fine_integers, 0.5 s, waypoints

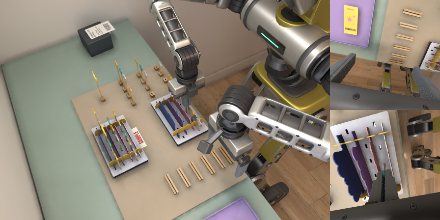R 352 -74 92, 0 0 -100, -100 1 0, 3. L 404 207 221, 0 0 -100, -2 -100 0, 110. Base. Camera 684 481 920, -24 -55 -80, -88 47 -6
35209,-7428,9169,-22070,22296,1,300,40422,20693,22113,31393,-264,45,10991,0,0,0

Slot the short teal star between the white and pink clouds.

35239,-7435,8567,-22060,22307,4,0,40413,20695,22098,31394,-267,46,10991,-5,3,2
